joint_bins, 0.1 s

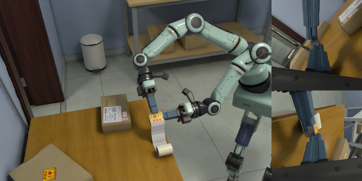R joints 63 33 41 73 21 60 -8, 449 -400 127, 51 60 -62, 40 47 79, 0. L joints -76 87 -49 79 -161 48 -42, 438 -368 99, 75 -66 2, -29 -37 -88, 0. Torso joints 276. Camera 1183 48 875, -65 -47 -60, -55 83 -6

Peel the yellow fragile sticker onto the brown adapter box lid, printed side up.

118 124 120 126 116 129 139 0 128 128 128 128 128 128 128 0 128
